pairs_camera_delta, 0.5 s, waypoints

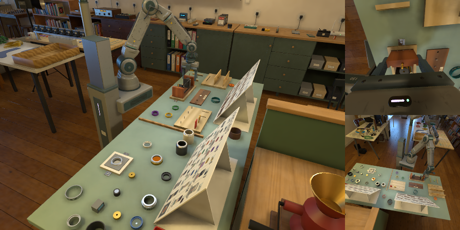R 121 -266 1534, -2 84 55, 91 24 -34, 78. Base. Camera 680, 2 -84 -54

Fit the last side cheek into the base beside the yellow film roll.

position x=+0 y=+3 z=+2 rotation rx=-0.4 ry=+0.4 rz=+0.3 grip=+15 | base forward=+0 left=+0 turn_left=+0.0
